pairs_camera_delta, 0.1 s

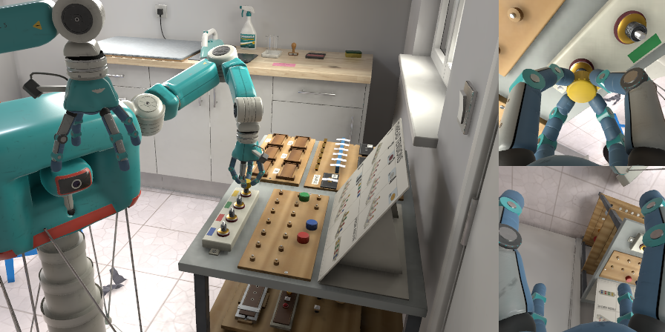R -249 -24 737, -2 91 42, 67 -31 68, 126, tips 0 -73 123, 72 0 123, 0 72 123, -72 0 123. L -9 43 1281, -3 91 42, -25 40 -88, 26, tips 0 19 122, 19 0 122, 0 -20 122, -19 0 123. Base. Camera 1450, 2 -91 -42

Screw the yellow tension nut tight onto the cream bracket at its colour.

R: position x=+0 y=+0 z=+0 | L: position x=+0 y=+0 z=-1 rotation rx=-0.5 ry=+24.5 rz=+11.3 grip=-15 thumb thumb_x=+0 thumb_y=-2 thumb_z=-1 index index_x=-4 index_y=+0 index_z=-1 middle middle_x=+0 middle_y=+4 middle_z=-1 ring ring_x=+7 ring_y=+0 ring_z=-2
